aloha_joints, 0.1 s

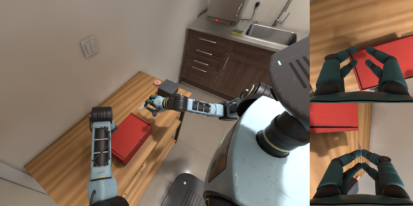R joints 8 28 -31 128 -6 -76 41, 520 -157 155, 82 0 -57, 57 0 82, 0, tips 18 -7 129, 19 5 131, -19 6 131, -19 -5 130. L joints 59 23 -55 84 47 -89 119, 594 100 148, 33 -9 -94, -29 -96 -1, 20, tips 18 18 131, 19 -18 131, -19 -18 131, -19 18 131. Torso joints 721. Base. Camera 194 278 789, 36 -55 -75, -83 -56 2
[1.023, 0.402, -0.957, 1.472, 0.828, -1.554, 2.080, 0.18, 0.018, 0.018, 0.131, 0.019, -0.018, 0.131, -0.019, -0.018, 0.131, -0.019, 0.018, 0.131, 0.145, 0.481, -0.540, 2.236, -0.107, -1.320, 0.723, 0.00, 0.018, -0.007, 0.129, 0.019, 0.005, 0.131, -0.019, 0.006, 0.131, -0.019, -0.005, 0.130, 0.721, 0.000, 0.000, 0.000]

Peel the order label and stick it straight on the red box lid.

[1.022, 0.403, -0.956, 1.472, 0.829, -1.554, 2.080, 0.18, 0.018, 0.019, 0.131, 0.019, -0.018, 0.131, -0.019, -0.018, 0.131, -0.019, 0.018, 0.131, 0.261, 0.272, -0.719, 2.140, -0.269, -1.449, 0.751, 0.00, 0.018, 0.000, 0.126, 0.019, -0.010, 0.123, -0.019, -0.010, 0.123, -0.019, 0.009, 0.123, 0.721, 0.000, 0.000, 0.000]
